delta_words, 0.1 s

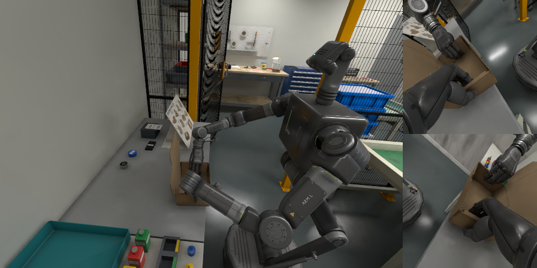R 23 702 797, 0 100 0, -7 0 -100, 25, tips 15 27 124, 21 65 125, 4 67 125, -12 68 121, -28 65 109. L 9 675 583, 0 100 0, -7 0 -100, 3, tips 17 -32 124, 24 -51 125, 5 -50 125, -12 -50 121, -27 -49 109. Base. Camera 1523, 3 49 87, 100 -5 0

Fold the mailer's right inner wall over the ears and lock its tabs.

R down 1 away 1 tipaway 0 close 25t504535485i499483494m500491497r500495499l500500500 L down 1 away 1 tipaway 0 close 3t500465483i496515492m500507496r500503499l501501499
